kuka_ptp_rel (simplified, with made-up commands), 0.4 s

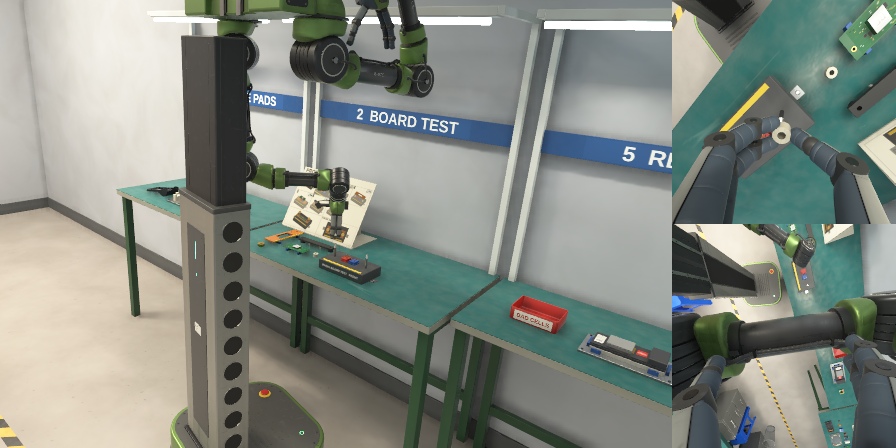R joints -2 77 129 -1 113 1, 266 -214 1619, 0 0 -100, 100 0 0, 126, tips 0 -75 146, 12 74 147, -12 74 147. L joints -36 -4 95 -38 -90 -91, 407 60 930, -2 -2 -100, 61 79 -3, 9, tips 0 14 144, 12 -13 146, -12 -12 146. Torso joints 823. Base. Camera -719 -1320 1572, 60 73 -32, 79 -61 6

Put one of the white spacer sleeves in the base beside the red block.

R: PTP_REL {A1 0.05, A2 -0.01, A3 0.01, A4 0.03, A5 0.00, A6 -0.03}
L: PTP_REL {A1 -0.02, A2 0.31, A3 -1.66, A4 0.15, A5 1.45, A6 0.33}
L: GRIP(0.2)
